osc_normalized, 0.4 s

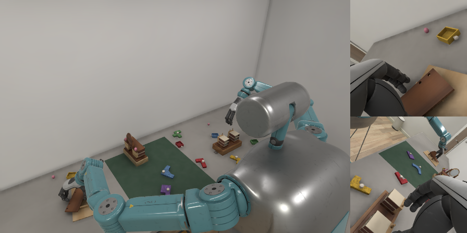R 520 -354 161, -1 0 -100, 1 100 0, 49, tips 15 15 124, 21 79 126, 4 79 125. L 635 512 24, 1 1 -100, -60 -80 -1, 67, tips 15 -10 124, 21 -100 126, 4 -84 125. Base. Camera -161 568 844, 69 -51 -51, -59 -81 1

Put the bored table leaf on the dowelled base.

[0.000, 0.000, 0.000, 0.000, 0.000, 0.000, -0.01, 0.000, 0.000, 0.000, 0.000, 0.000, 0.000, 0.000, 0.000, 0.000, 0.000, 0.000, 0.000, 0.000, 0.000, 0.000, -0.24, 0.000, -0.020, 0.000, 0.000, 0.000, 0.000, 0.000, 0.037, 0.000, 0.000, 0.000, 0.000]
